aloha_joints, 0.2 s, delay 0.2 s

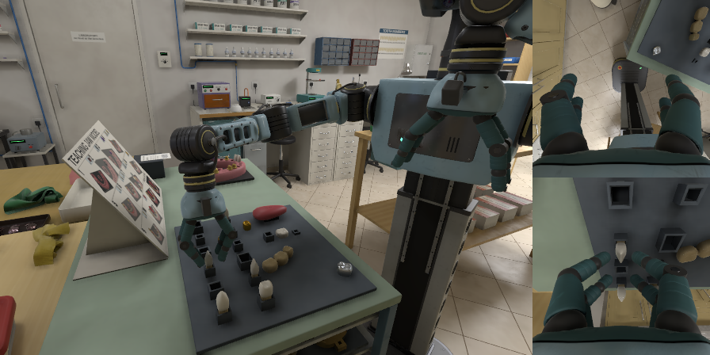R joints 77 27 -69 51 -98 85 43, 637 -206 72, 9 23 -97, -93 37 0, 27, tips 18 -22 131, 19 22 131, -19 21 131, -19 -21 131. L joints 98 34 -66 106 -74 115 -13, 398 106 280, 0 0 -100, 0 -100 0, 112, tips 19 66 131, 19 -66 131, -19 -66 131, -19 66 131. Torso joints 712. Base. Camera 868 197 418, -64 -67 -37, -72 69 0
[1.714, 0.587, -1.152, 1.853, -1.297, 2.008, -0.219, 1.00, 0.019, 0.066, 0.131, 0.019, -0.066, 0.131, -0.019, -0.066, 0.131, -0.019, 0.066, 0.131, 1.347, 0.479, -1.199, 0.893, -1.713, 1.484, 0.743, 0.24, 0.018, -0.022, 0.131, 0.019, 0.022, 0.131, -0.019, 0.021, 0.131, -0.019, -0.021, 0.131, 0.712, 0.000, 0.000, 0.000]

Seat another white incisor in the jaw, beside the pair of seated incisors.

[1.714, 0.587, -1.152, 1.854, -1.297, 2.008, -0.218, 1.00, 0.019, 0.066, 0.131, 0.019, -0.066, 0.131, -0.019, -0.066, 0.131, -0.019, 0.066, 0.131, 1.320, 0.479, -1.205, 0.890, -1.718, 1.453, 0.735, 0.24, 0.018, -0.022, 0.131, 0.019, 0.021, 0.131, -0.019, 0.020, 0.131, -0.019, -0.020, 0.131, 0.712, 0.000, 0.000, 0.000]
